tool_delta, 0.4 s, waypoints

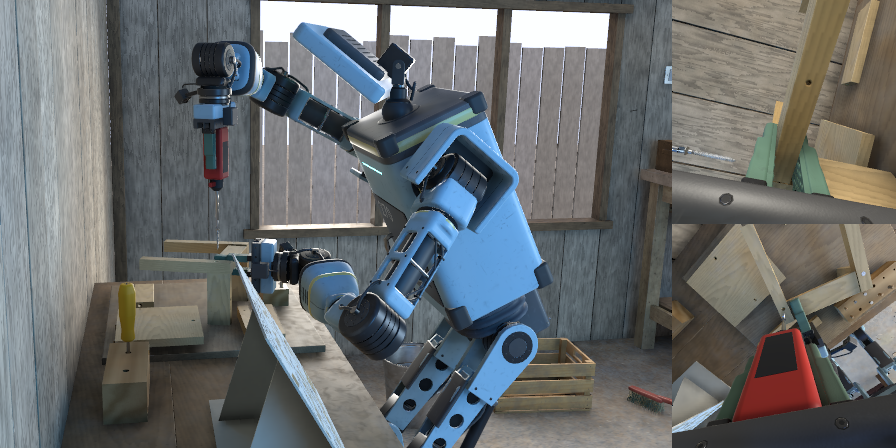R -244 235 1703, 2 100 1, 28 -1 96, 42. L -241 463 1735, -100 -1 10, 0 100 1, 15. Base. Camera 1405, 0 21 98, 100 -2 0

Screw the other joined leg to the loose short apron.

R502499500500500500488 L498522502495500498492 B500500500
